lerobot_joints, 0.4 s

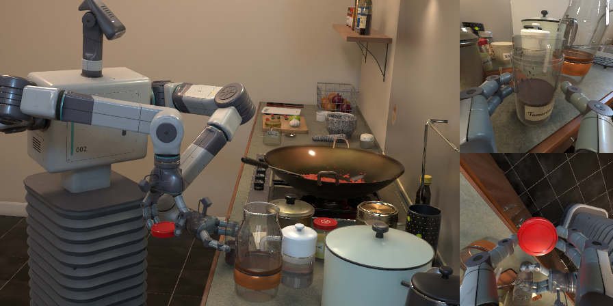R joints 116 24 -109 80 110 -82 -143, 659 -134 150, 0 0 -100, -97 -26 0, 55, tips 0 -35 145, 12 38 146, -12 36 146. L joints 105 10 -127 99 -164 93 38, 652 91 52, 96 25 -14, 25 -97 0, 78, tips 0 48 146, 12 -47 147, -12 -46 147. Torso joints 266. Camera 1790 -896 701, -74 62 -26, 63 77 4
{"right_j1.pos": 115.8, "right_j2.pos": 23.8, "right_j3.pos": -109.5, "right_j4.pos": 80.4, "right_j5.pos": 109.8, "right_j6.pos": -82.5, "right_j7.pos": -142.9, "right_grip.pos": 44, "right_thumb_x.pos": 0.0, "right_thumb_y.pos": -35.4, "right_thumb_z.pos": 145.0, "right_index_x.pos": 11.5, "right_index_y.pos": 37.7, "right_index_z.pos": 146.4, "right_middle_x.pos": -11.5, "right_middle_y.pos": 36.3, "right_middle_z.pos": 146.2, "left_j1.pos": 104.7, "left_j2.pos": 10.0, "left_j3.pos": -127.5, "left_j4.pos": 99.3, "left_j5.pos": -164.1, "left_j6.pos": 93.0, "left_j7.pos": 37.9, "left_grip.pos": 62, "left_thumb_x.pos": 0.0, "left_thumb_y.pos": 48.3, "left_thumb_z.pos": 145.9, "left_index_x.pos": 11.5, "left_index_y.pos": -46.6, "left_index_z.pos": 146.7, "left_middle_x.pos": -11.5, "left_middle_y.pos": -46.5, "left_middle_z.pos": 146.5, "t1.pos": 266.4}

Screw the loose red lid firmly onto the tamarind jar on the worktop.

{"right_j1.pos": 115.8, "right_j2.pos": 23.8, "right_j3.pos": -109.5, "right_j4.pos": 80.4, "right_j5.pos": 109.8, "right_j6.pos": -82.5, "right_j7.pos": -142.9, "right_grip.pos": 32, "right_thumb_x.pos": 0.0, "right_thumb_y.pos": -11.8, "right_thumb_z.pos": 138.6, "right_index_x.pos": 11.5, "right_index_y.pos": 16.1, "right_index_z.pos": 142.5, "right_middle_x.pos": -11.5, "right_middle_y.pos": 16.9, "right_middle_z.pos": 142.4, "left_j1.pos": 104.7, "left_j2.pos": 10.3, "left_j3.pos": -127.5, "left_j4.pos": 99.5, "left_j5.pos": -164.1, "left_j6.pos": 93.1, "left_j7.pos": 38.0, "left_grip.pos": 62, "left_thumb_x.pos": 0.0, "left_thumb_y.pos": 48.2, "left_thumb_z.pos": 145.9, "left_index_x.pos": 11.5, "left_index_y.pos": -47.0, "left_index_z.pos": 146.7, "left_middle_x.pos": -11.5, "left_middle_y.pos": -47.6, "left_middle_z.pos": 146.4, "t1.pos": 266.4}
